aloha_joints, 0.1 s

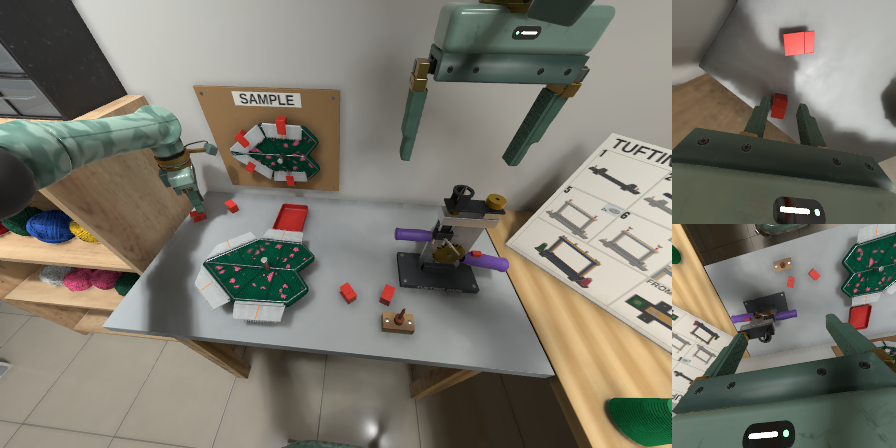R joints 141 29 -94 97 -100 124 -153, 462 -111 344, 0 0 -100, 0 100 0, 110. L joints 111 39 -120 46 138 -89 152, 648 434 56, -1 0 -100, -84 -55 1, 38. Torso joints 203. Base. Head 5 47. Camera 208 8 475, 68 7 -73, 10 -100 0
[1.930, 0.686, -2.100, 0.811, 2.415, -1.559, 2.659, 0.34, 2.464, 0.506, -1.637, 1.697, -1.737, 2.161, -2.671, 1.00, 0.203, 0.000, 0.000, 0.000, 0.096, 0.812]

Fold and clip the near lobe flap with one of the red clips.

[1.922, 0.684, -2.098, 0.804, 2.413, -1.554, 2.653, 0.34, 2.464, 0.506, -1.637, 1.697, -1.737, 2.161, -2.672, 1.00, 0.203, 0.000, 0.000, 0.000, 0.096, 0.812]
